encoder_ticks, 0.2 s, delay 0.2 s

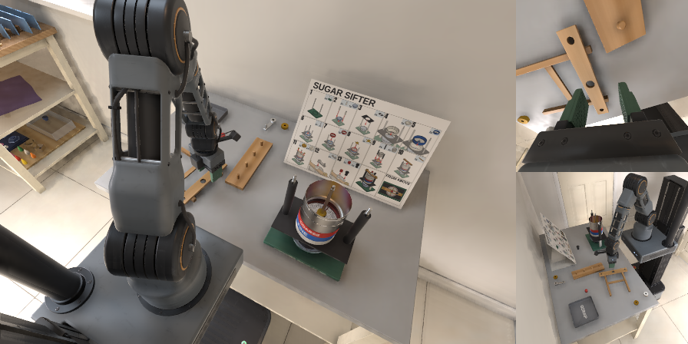R joints -21 27 130 -2 22 38, 374 122 89, 0 -1 -100, -26 -96 1, 50. Torso joints 509. Base. Camera -36 -217 741, 57 25 -78, 45 -89 5
1803,2359,3532,2028,2302,2485,50,509,0,0,2048

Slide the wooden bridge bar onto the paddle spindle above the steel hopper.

1750,2403,3511,2048,2277,2462,50,509,0,0,2048
